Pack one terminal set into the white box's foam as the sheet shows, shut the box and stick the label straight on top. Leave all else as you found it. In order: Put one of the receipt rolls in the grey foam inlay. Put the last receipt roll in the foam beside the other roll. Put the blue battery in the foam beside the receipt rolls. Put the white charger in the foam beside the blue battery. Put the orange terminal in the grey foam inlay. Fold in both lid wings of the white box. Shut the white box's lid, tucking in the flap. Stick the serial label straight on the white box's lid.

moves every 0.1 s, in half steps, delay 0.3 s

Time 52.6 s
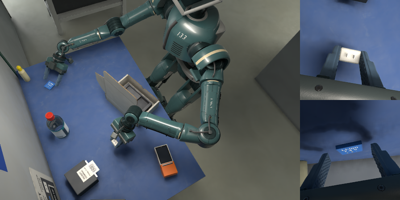C563 R385782415463566435587500451071e473729478 L483759325463588471439500579033e575703319

hold
hold
R500498500
hold
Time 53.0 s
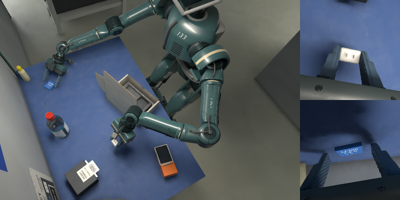C563 R385783414463566435587500451070e473726476 L483759325463588471439500579033e575703319

hold
hold
R499500502500500500493
hold
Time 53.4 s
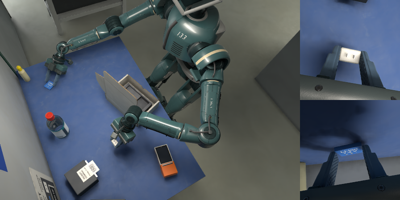C563 R385782414463566435587500451042e472726476 L483759325463588471439500579033e575703319

hold
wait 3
R502476501502498501500 L516478491
R504450501503496503500 L532456481
R511440504506492508500 L542442476
